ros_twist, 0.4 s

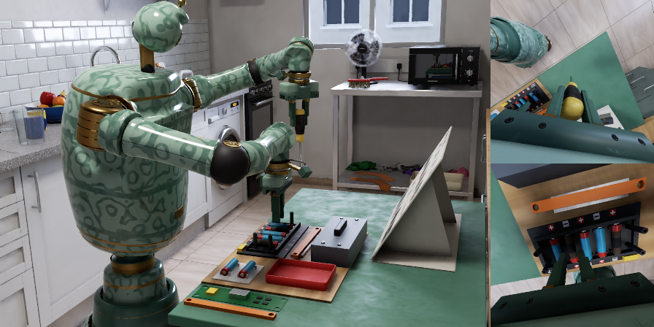R 426 37 66, -1 0 -100, -9 -100 0, 22. L 431 310 274, -3 5 -100, 78 63 1, 29. Base. Camera 768 -1375 568, -28 93 -24, 96 28 -3

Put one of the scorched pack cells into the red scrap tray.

right_twist: {linear: {x: -0.003, y: 0.002, z: -0.039}, angular: {x: 0.01, y: -0.02, z: -0.01}}
right_gripper: {position: 0.022}
left_twist: {linear: {x: 0.000, y: 0.000, z: 0.000}, angular: {x: 0.00, y: 0.00, z: 0.00}}
left_gripper: {position: 0.019}
cmd_vel: {linear: {x: 0.000, y: 0.000}, angular: {z: 0.000}}
